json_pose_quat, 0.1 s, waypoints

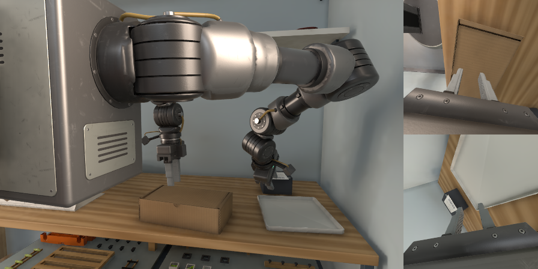R 632 -387 111, 71 -18 -68, -65 22 -73, 35. L 477 -88 133, 2 -6 -100, 100 -4 2, 37. Base. Camera -276 -411 365, 95 29 -10, 29 -96 0
{"right": {"position": [0.632, -0.387, 0.111], "rotation": [0.255, -0.542, 0.740, -0.306], "gripper": 0.035}, "left": {"position": [0.477, -0.088, 0.133], "rotation": [0.030, 0.722, 0.691, -0.016], "gripper": 0.037}, "base": [0.000, 0.000, 0.000]}

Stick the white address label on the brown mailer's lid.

{"right": {"position": [0.653, -0.397, 0.106], "rotation": [0.278, -0.509, 0.722, -0.376], "gripper": 0.033}, "left": {"position": [0.494, -0.104, 0.143], "rotation": [0.036, 0.724, 0.689, -0.027], "gripper": 0.029}, "base": [0.000, 0.000, -0.001]}
